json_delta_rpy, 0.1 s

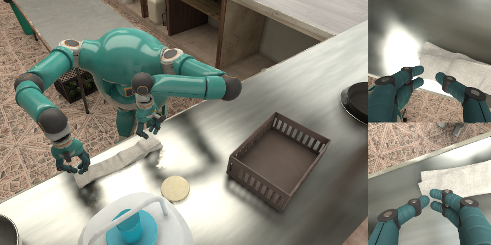R 602 -8 56, -1 0 -100, -49 87 0, 0, tips 0 -9 142, 12 8 144, -12 9 144. L 402 193 58, -1 0 -100, 87 -49 -1, 19, tips 0 19 146, 12 -18 147, -12 -17 147. Camera 1064 426 816, -69 -11 -71, -15 99 0

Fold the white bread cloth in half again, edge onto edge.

{"right": {"position": {"x": -4.6, "y": 4.0, "z": -5.6}, "rotation": {"roll": 0.1, "pitch": 0.2, "yaw": 2.2}, "grip": 0.04, "thumb": {"thumb_x": 0.0, "thumb_y": -10.8, "thumb_z": 5.7}, "index": {"index_x": 0.0, "index_y": 10.4, "index_z": 4.0}, "middle": {"middle_x": 0.0, "middle_y": 10.3, "middle_z": 3.9}}, "left": {"position": {"x": -1.5, "y": -7.8, "z": -5.6}, "rotation": {"roll": 0.0, "pitch": -0.1, "yaw": -2.6}, "grip": 0.16}}
